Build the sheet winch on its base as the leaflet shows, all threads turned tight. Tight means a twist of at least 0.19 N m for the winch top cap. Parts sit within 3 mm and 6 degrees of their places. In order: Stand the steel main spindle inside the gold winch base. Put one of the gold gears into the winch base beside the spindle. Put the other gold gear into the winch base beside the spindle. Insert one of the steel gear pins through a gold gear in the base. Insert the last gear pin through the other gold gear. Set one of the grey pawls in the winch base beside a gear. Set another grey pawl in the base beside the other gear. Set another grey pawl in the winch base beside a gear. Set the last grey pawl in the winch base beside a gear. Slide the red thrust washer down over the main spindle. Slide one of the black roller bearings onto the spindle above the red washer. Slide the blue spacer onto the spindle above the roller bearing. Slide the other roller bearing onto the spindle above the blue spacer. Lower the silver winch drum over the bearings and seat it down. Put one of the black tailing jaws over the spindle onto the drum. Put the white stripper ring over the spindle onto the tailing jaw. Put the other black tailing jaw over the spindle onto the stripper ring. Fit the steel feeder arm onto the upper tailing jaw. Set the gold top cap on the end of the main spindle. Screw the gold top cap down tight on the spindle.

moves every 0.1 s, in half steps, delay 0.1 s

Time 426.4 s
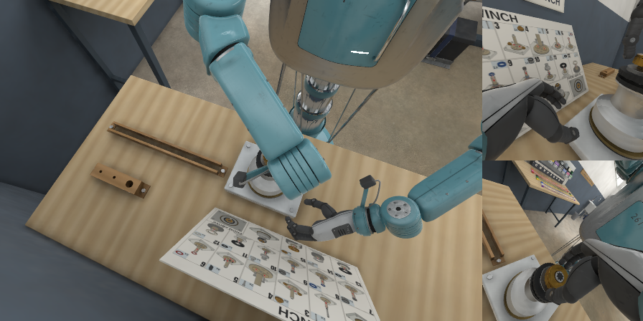C569 R513633302500600500503500600054t516512624i521581626m504581625e487567337 L531664273449571549572503569054t515488624i521419625m505419626e629608305

R500500500500504500500t500504500i500495500m500495500
R500500500500504500500t500499500i500499500m500495500
R500500500500508500500t500503500i500497500m500499500
R501502498500528500500t501513498i499492498m500497499
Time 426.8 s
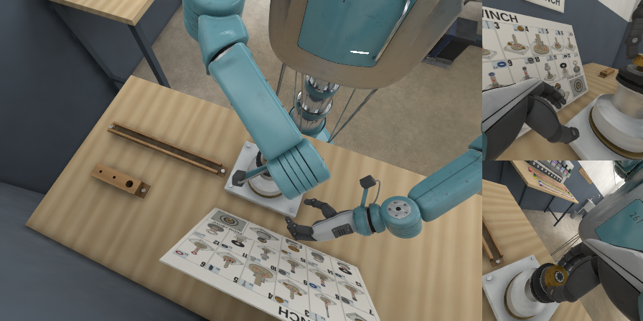C569 R513633302500600500505500600047t515514624i521577626m504576626e487567337 L531664273449571549572503569054t515488624i521419625m505419626e629608305

R501502498500552500500t502522496i499486497m500495498
R503502499498580499500t502524495i499484497m500493498e445502522
R503502499498602499500t502524495i499483497m500491498
R503502499500612500500e409500546
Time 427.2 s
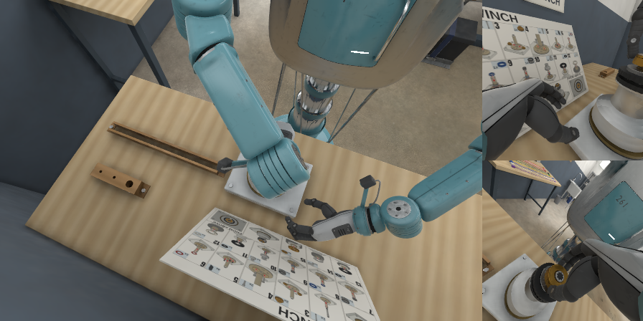C569 R514633302499600500539500592044t516517624i521576625m504576625e480568339 L532664273449571549572503569054t515488624i521419625m505419626e629608305

R503502499501614498500t501523495
R503502497499614497500e405492566
R501502496498614499500
R502502494498614499500e429472563
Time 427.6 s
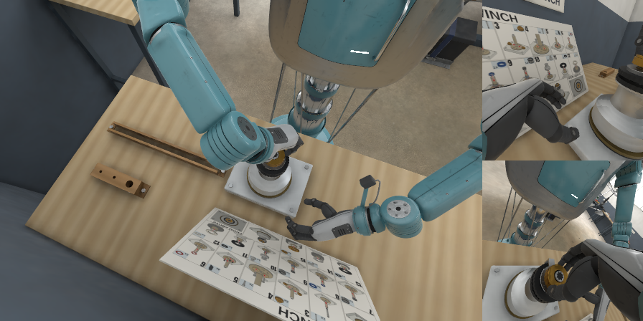C569 R514633302499600500594501535043t516517624i521575625m504575625e461568350 L531664273449571549572503569054t515488624i521419625m505419626e629608305

R502502494498610499500e448452550
R502502494499586497500e471442531
R499502496499560497500
R499502496498548499500
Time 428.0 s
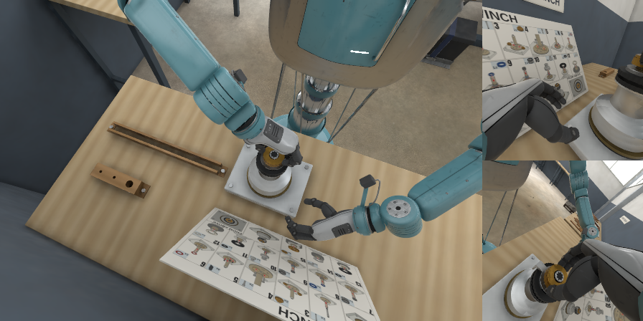C569 R514633302499600500593501462043t517516624i521575625m504574625e450559360 L531663273449571549572503569054t515488624i521419625m505419626e629608305

R500502494500544500500
R499502496500544500500
R499504496500544500500e516464490
R499504497500544500500
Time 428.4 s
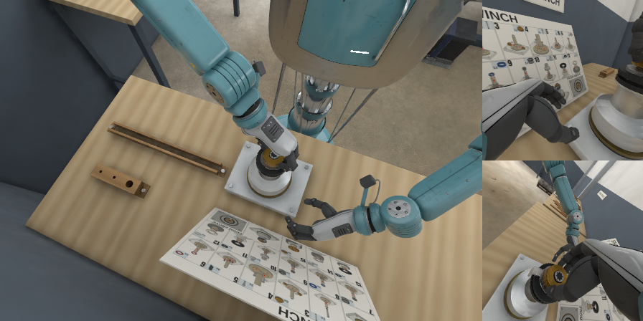C569 R514633301500600501578500437043t517516624i521574625m504574625e452547359 L531663273449571549572503569054t515488624i521419625m505419626e629608305

R499502497499546502500t499525495
R499502496499546502500
R497504495499550502500
R497504495499570502500
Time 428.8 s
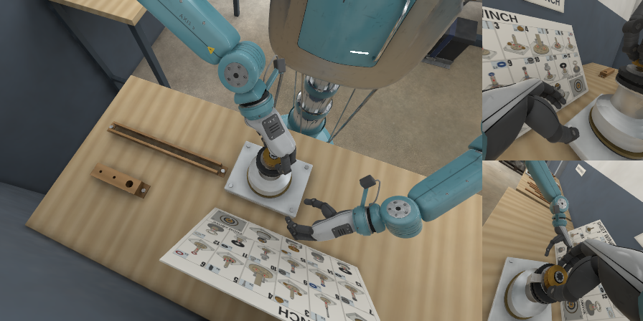C569 R515633301500600501550501413043t515516624i521574625m504574625e450551361 L531664273449571549572503569054t515488624i521419625m505419626e629608305

R496502494499596502500e521548473
R496502494497612501500
R496502494497616501500i499486497m501494499e562532440
R495502496499614502500
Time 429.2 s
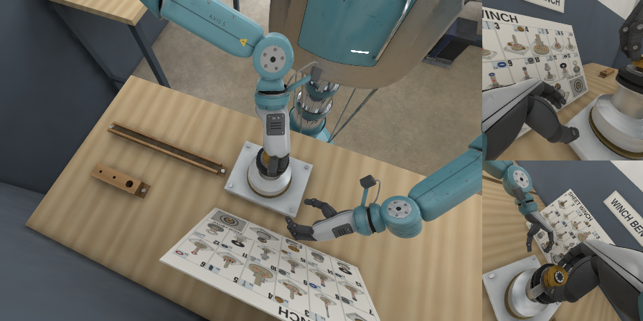C569 R514633301501600501490501401043t514515624i521573625m504573625e454560356 L532663273449571549572503569054t515488624i521419625m505419626e629608305

R495502496499612502500
R494502498501596504500t504526495e567534457
R496502499501574504500
R496502499499544502500
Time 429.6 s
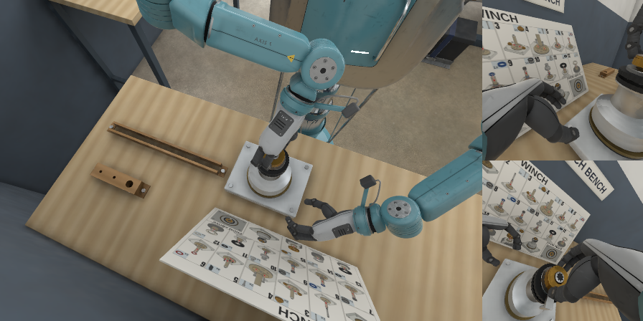C569 R514633301501600500423501436043t513515624i521573625m504574625e468567345 L532663273449571549572503569054t515488624i521419625m505419626e629608305

hold
hold
R500500500500500500500
hold
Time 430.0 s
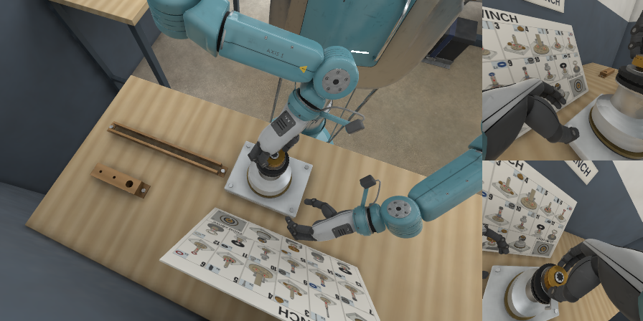C569 R514633301500600499412500452043t514516624i521573625m504574625e472569343 L532663273449571549572503569054t515488624i521419625m505419626e629608305

Rt505526494
hold
Rt504523495i499487497m500494498
R499502497500498500500t501511499i500494499m500497499
R497502497502496501500t499500500i500499500m500501500
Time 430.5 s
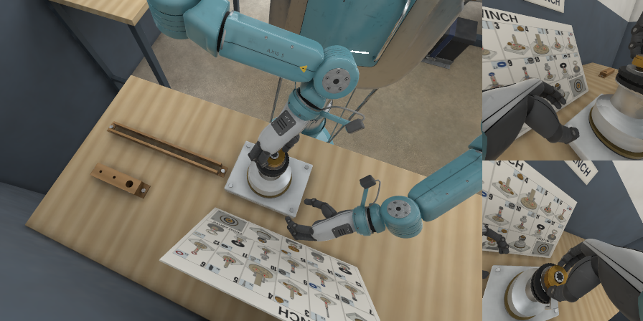C569 R514633301500600499412500452043t515516624i521574625m504574625e472569343 L531664273449571549572503569054t515488624i521419625m505419626e629608305

R497502497502496501500t499499500i500501500
R499502497500496500500t499499500i500502500m500502500
R498502499500480500500t500499500i500503500m500503500
R500502500500456500500t500497500i500504500m500505500
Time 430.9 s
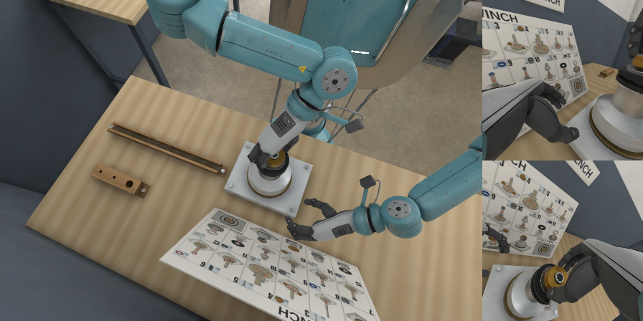C569 R514633301500600500414500450047t514513625i521575626m504575625e471569344 L532664273449571549572503569054t515488624i521419625m505419626e629608305

R500502500500426500500t500496500i500507500m500506500e453476529
R500500500500404500500t500497500i500505500
R502500501500390500500e428462554
R504500501500386500500t501501500
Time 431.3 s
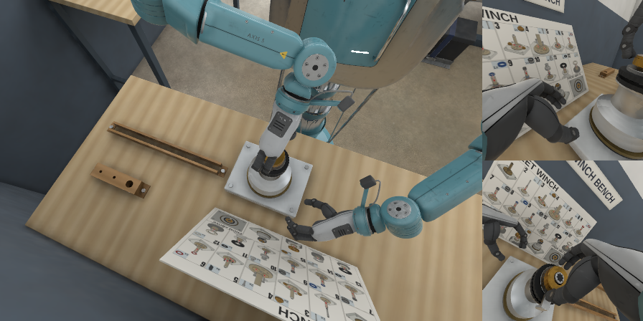C569 R514633300500600500439500421056t514509625i521580626m504581625e462565349 L532664273449571549572503569054t515488624i521419625m505419626e629608305

R504498501500386500500t501502500e444464555
R501498503501388498500
R501498503501408498500t500502500
R501498498499438497500e495460509
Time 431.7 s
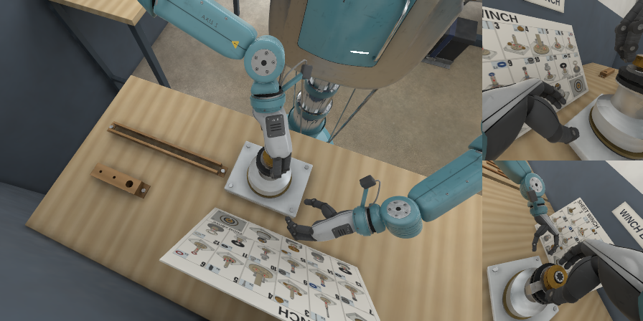C569 R514633301499600501516501401057t515510625i521582626m504582625e450557360 L531663273449571549572503569054t515488624i521419625m505419626e629608305

R501498498501458498500
R502500501501462498500e521450486
R501500503501462498500
R500500500500464500500e527460481
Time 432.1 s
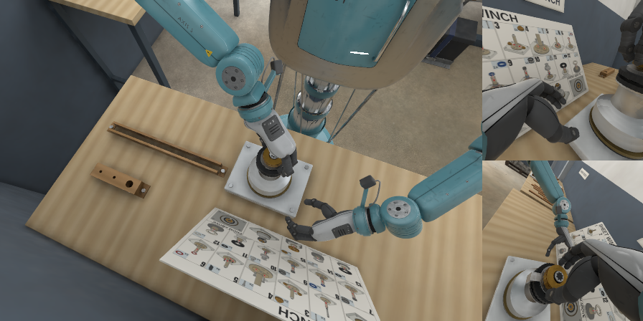C569 R514633301500600500557501418056t515511625i521582626m504582625e452548360 L532664273449571549572503569054t515488624i521419625m505419626e629608305

R499500497499462502500e501510496
R501500498499458502500
R499500502500454500500e472582516
R499500502501454498500e479586514
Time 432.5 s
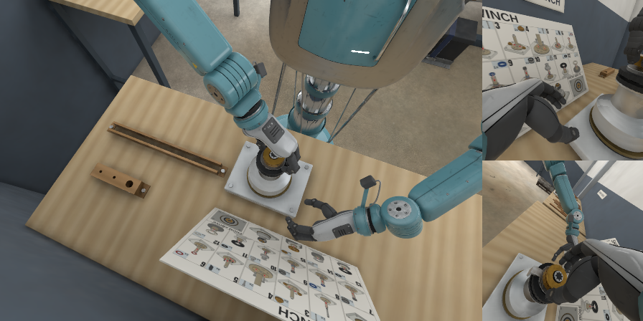C569 R514633301499600500580501440056t515511625i521582626m504582625e453548359 L532664273449571549572503569054t515488624i521419625m505419626e629608305

R499500502500454500500e492574506
R499500502500436500500
R499500502500412500500
R499502502500394500500
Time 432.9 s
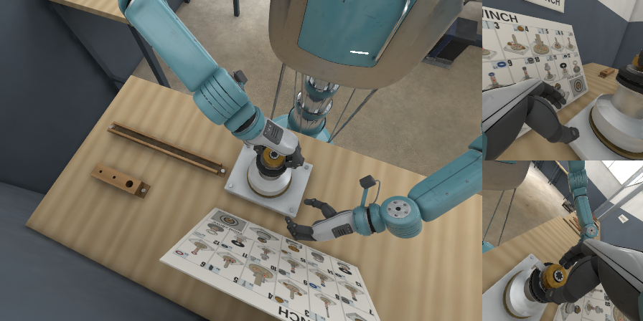C569 R514633301499600500594501466056t515511625i521582626m504582625e451564360 L531664273449571549572503569054t515488624i521419625m505419626e629608305

R499502502500388500500e574520436
R499500502500386500500
R497498501499386502500
R497500501499386502500e599490442
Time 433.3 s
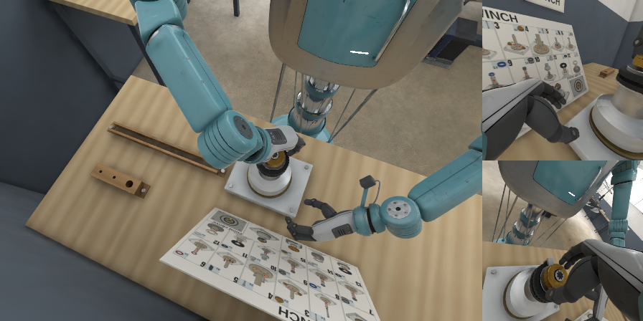C569 R514633302501600500587499549056t515511625i521582626m504582625e465570348 L531664273449571549572503569054t515488624i521419625m505419626e629608305

R498502499499386502500
R496500499499400504500e579484465
R496500499499420504500
R494498498499448504500
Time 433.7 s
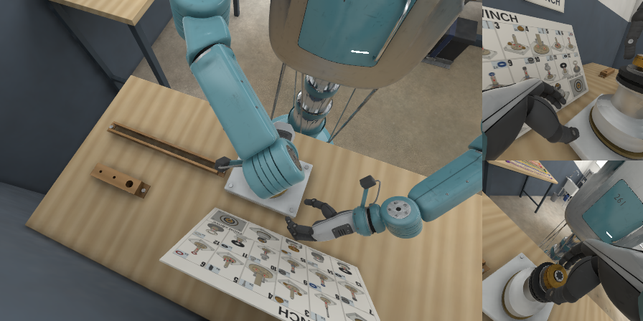C569 R514633302501600501527499596056t515511625i521582626m504582625e483568338 L532664273449570550572503569054t515488624i521419625m505419626e629608305

hold
R498500499499494502500
hold
Ri500499500m500499500
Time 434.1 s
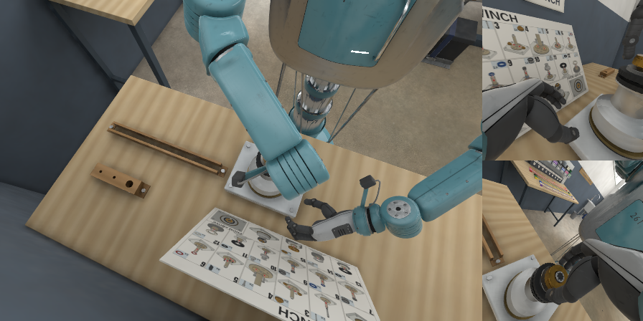C569 R513633302500600500504500600056t515511625i521582626m504582625e487567337 L531664273449571550572503569054t515488624i521419625m505419626e629608305

Rt500504500i500495500m500495500
R500502500500502500500
R500502500500504500500t500504500i500495500m500495500
Rt500504500i500495500m500495500
